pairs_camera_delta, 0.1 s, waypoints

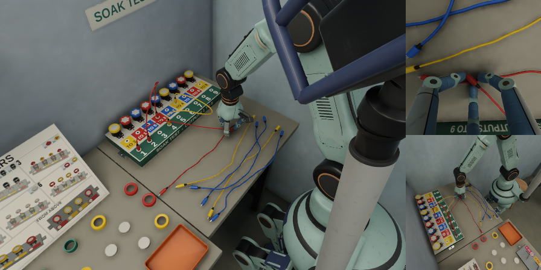R 101 -24 1025, 5 64 77, -97 22 -12, 23, tips 0 -25 147, 15 9 147, -14 8 147. Base. Camera 781, -3 -65 -76

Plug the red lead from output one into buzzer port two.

position x=+0 y=+1 z=+0 rotation rx=-0.1 ry=-0.1 rz=-0.1 grip=-8 thumb thumb_x=+0 thumb_y=+3 thumb_z=-1 index index_x=-5 index_y=-3 index_z=-1 middle middle_x=+4 middle_y=-2 middle_z=-1 | base forward=+0 left=+0 turn_left=+0.0
